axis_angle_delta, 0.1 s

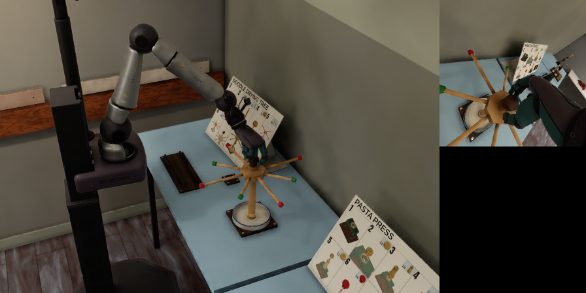R 520 -196 1057, -1 0 -100, 61 -79 -1, 43, tips 15 18 124, 24 76 126, 6 76 126, -10 40 66, -22 39 59. Base. Camera -45 -1614 2115, 25 80 -55, 95 -30 0

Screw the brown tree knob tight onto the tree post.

position: 0.1 -0.1 0.0; rotation: 0.02 -0.03 1.00 19.1; thumb: 0.0 0.0 0.0; index: 0.0 0.0 0.0; middle: 0.0 0.0 0.0; ring: 0.0 0.0 0.0; little: 0.0 0.0 0.0
